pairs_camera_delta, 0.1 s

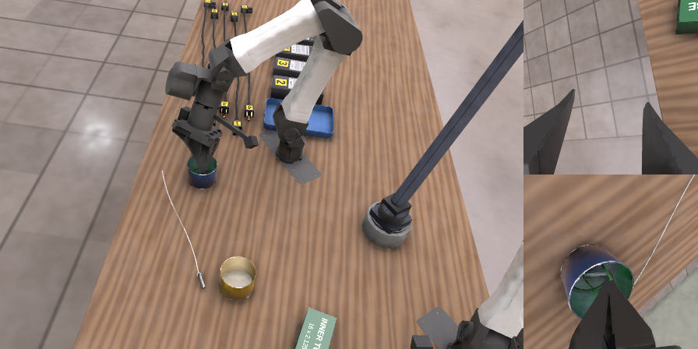R -133 -14 1098, -35 85 38, -31 27 -91, 0. L 200 356 687, -65 63 43, 36 -25 90, 75. Camera 849, 11 -68 -72

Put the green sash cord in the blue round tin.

R: position x=+0 y=+0 z=+1 rotation rx=+0.1 ry=+0.2 rz=-0.2 grip=+13 | L: position x=+0 y=+0 z=+0
